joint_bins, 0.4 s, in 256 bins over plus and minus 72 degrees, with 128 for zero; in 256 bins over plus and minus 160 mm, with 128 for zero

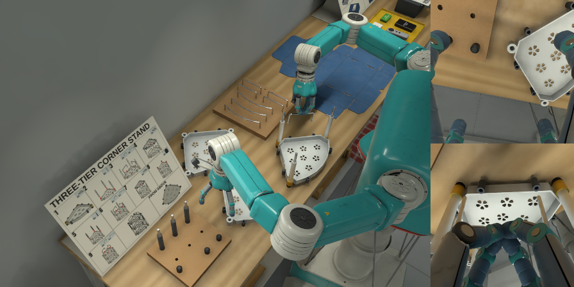R joints 74 50 -58 113 99 -86 -87, 378 -110 143, -15 26 -95, -95 23 22, 0, tips 0 -5 121, 7 0 122, 0 7 122, -7 0 122. L joints 97 77 -88 98 -74 85 -6, 475 358 193, -1 1 -100, 71 -70 -1, 120, tips 0 66 123, 67 0 123, 0 -67 123, -66 0 123. Torso joints 400. Camera 202 988 1268, 27 -57 -77, -90 -43 0

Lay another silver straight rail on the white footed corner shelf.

124 125 124 131 122 132 128 0 128 128 128 128 128 128 128 128 128 128 128 128 128 128 128 128 128 128 128 243 128 128 128 128 128 128 128 128 128 128 128 128 128
